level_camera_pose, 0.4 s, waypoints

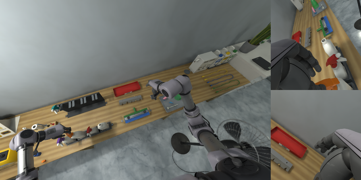R 114 565 299, 0 100 0, -35 0 94, 96, tips 15 -12 123, 26 105 124, 5 106 125, -16 106 122, -40 102 103. L -521 756 37, -1 100 0, -83 -1 -56, 25, tips 15 -26 124, 22 -66 125, 5 -65 125, -12 -42 58, -27 -39 53. Base. Camera 1040, 0 88 48, 100 0 0
R529641325500600500465500594096t500500500i500500500m500500500r500500500l500500500 L370689259499600500417499444025t500500500i500500500m500500500r500500500l500500500 B500500500

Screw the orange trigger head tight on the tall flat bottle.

R529642325500600500465500594096 L370687260500600499481499402032t500502500i501497500m500496500r500501507l500501506
